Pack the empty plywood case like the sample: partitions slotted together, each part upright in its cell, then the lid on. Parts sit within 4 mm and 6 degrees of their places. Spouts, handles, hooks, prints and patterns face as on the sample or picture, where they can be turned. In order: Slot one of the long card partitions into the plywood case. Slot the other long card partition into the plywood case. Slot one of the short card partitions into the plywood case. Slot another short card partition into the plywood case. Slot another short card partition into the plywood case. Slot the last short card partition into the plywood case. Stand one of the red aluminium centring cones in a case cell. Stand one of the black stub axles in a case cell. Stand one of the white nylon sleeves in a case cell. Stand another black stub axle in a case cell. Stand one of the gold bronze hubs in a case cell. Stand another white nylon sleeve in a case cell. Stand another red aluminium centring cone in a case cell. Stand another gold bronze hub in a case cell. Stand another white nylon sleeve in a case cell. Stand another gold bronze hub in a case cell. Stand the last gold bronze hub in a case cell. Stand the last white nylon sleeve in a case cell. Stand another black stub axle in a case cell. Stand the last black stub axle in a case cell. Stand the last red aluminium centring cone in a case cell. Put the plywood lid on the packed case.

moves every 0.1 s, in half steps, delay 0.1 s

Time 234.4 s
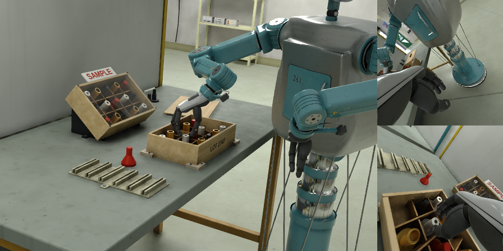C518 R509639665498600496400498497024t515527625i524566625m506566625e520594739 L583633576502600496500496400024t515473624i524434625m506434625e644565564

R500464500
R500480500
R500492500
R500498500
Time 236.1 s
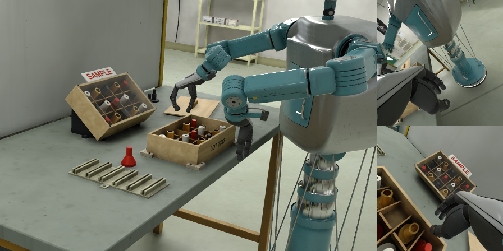C518 R505633713497600497406498533024t515527625i524566625m506566625e544592781 L542633604501600495464496407024t515473624i524434625m506434625e592565572

B499500450
B500500461
B500500474
B500500489
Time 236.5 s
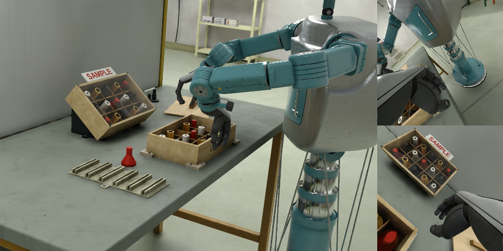C518 R509633732497600498411498546024t515527625i524566625m506566625e555592792 L530633619500600495451496413024t515473624i524434625m506434625e577565578

hold
hold
hold
hold
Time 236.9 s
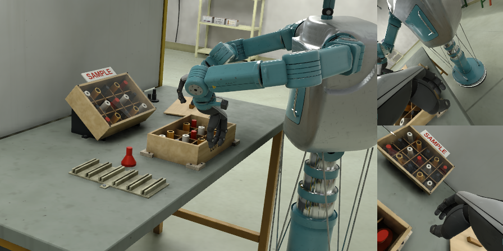C518 R509633733497600498412498547024t515527625i524566625m506566625e556592792 L529633620500600495450496413024t515473624i524434625m506434625e576565578

hold
hold
R492502514500498500500t500502500
R482502531500496500500t501506499i499498500m500498499
